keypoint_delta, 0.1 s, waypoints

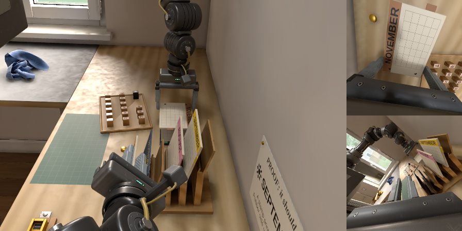R -56 378 446, -3 15 99, 76 64 -7, 16. L 30 524 877, 0 100 0, -100 0 -2, 104. Base. Camera 602, 2 54 84, 100 -4 0

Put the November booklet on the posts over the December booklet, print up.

R492567512486529493497512496 L505522510515501499486499499 B500500500
